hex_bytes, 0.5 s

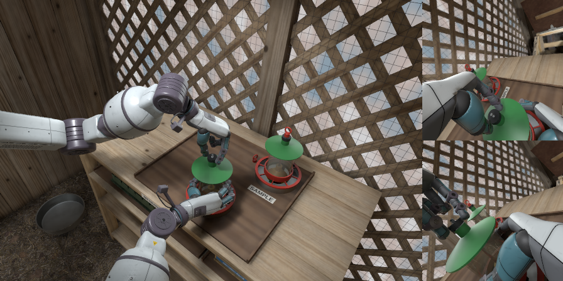R 14 721 632, 14 31 94, 99 0 -14, 91, tips 22 4 153, 29 118 157, 7 114 155. L 18 599 646, -1 100 0, -98 -1 -21, 3, tips 2 -40 153, 42 -70 156, 9 -56 87. Base. Camera 823, 1 64 77, 100 -2 0

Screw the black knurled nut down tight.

8008008008008008005BD800800800800800800800800800800800800800800800D4A91287C80270478D805800800800800800800
